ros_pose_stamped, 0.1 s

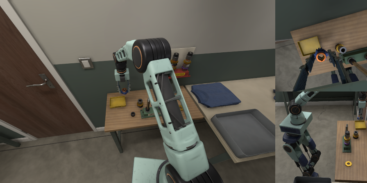R 556 295 172, -1 -1 -100, 23 -97 0, 56. Base. Camera 0 142 750, 69 6 -72, 9 -100 0
pose: {position: {x: 0.5557, y: 0.2953, z: 0.1722}, orientation: {x: 0.993, y: 0.118, z: -0.004, w: 0.003}}
gripper: {position: 0.0563}
base: {forward: 0.0000, left: 0.0000, turn_left: 0.000}

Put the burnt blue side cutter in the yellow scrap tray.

pose: {position: {x: 0.5561, y: 0.3315, z: 0.1358}, orientation: {x: 0.993, y: 0.118, z: 0.000, w: 0.000}}
gripper: {position: 0.0468}
base: {forward: -0.0001, left: -0.0001, turn_left: 0.000}
